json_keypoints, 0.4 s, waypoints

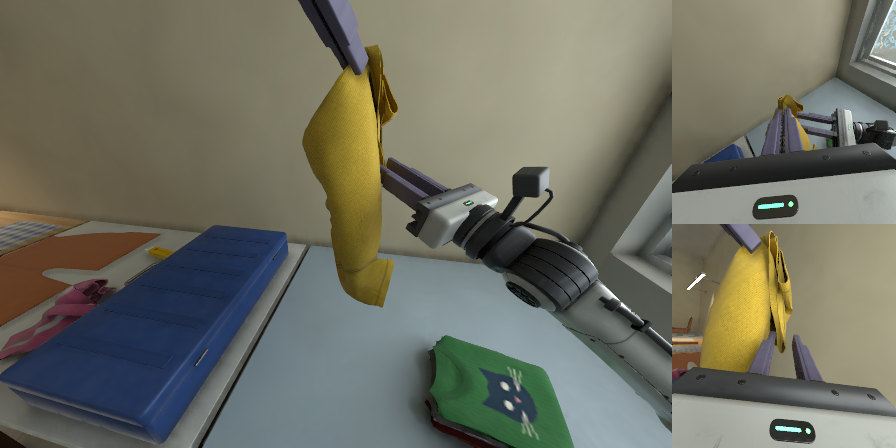R 565 0 1248, 68 69 25, 71 -71 1, 31. L 511 55 1397, 74 -36 -57, -48 -87 -7, 4. Base. Head 10 28. Camera 160 16 1346, 87 15 -47, 17 -98 0
{"right": {"points": [483.2, -81.8, 1217.2, 546.9, 18.6, 1247.4, 583.3, -17.7, 1247.7]}, "left": {"points": [422.8, 98.2, 1465.8, 505.6, 44.7, 1396.4, 516.9, 65.2, 1398.0]}, "base": [0.0, 0.0, 0.000], "head": [0.175, 0.487]}

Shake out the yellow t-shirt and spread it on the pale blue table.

{"right": {"points": [488.4, -76.8, 1216.2, 563.1, 12.6, 1246.5, 577.6, -1.8, 1246.7]}, "left": {"points": [422.7, 98.4, 1466.2, 505.7, 45.1, 1396.8, 516.8, 65.3, 1398.4]}, "head": [0.173, 0.489]}
